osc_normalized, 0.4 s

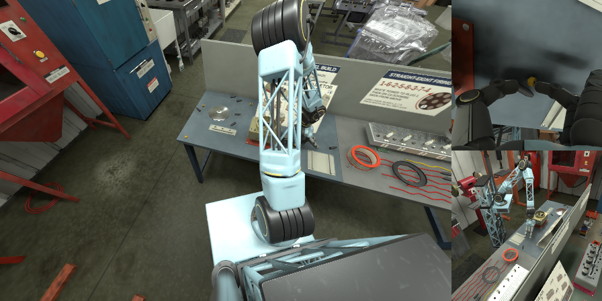R 464 -356 842, -2 -5 -100, -28 -96 5, 28, tips 0 -27 157, 30 122 160, 0 25 160, -30 124 158. Base. Camera 9 188 1615, 54 -12 -83, -22 -98 0

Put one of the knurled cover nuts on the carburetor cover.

[0.016, 0.055, -0.004, 0.000, 0.000, 0.000, 0.63, 0.000, 0.000, 0.000, 0.000, 0.000, 0.000, 0.000, 0.000, 0.000, 0.000, 0.000, 0.000, 0.000, 0.000, 0.000]
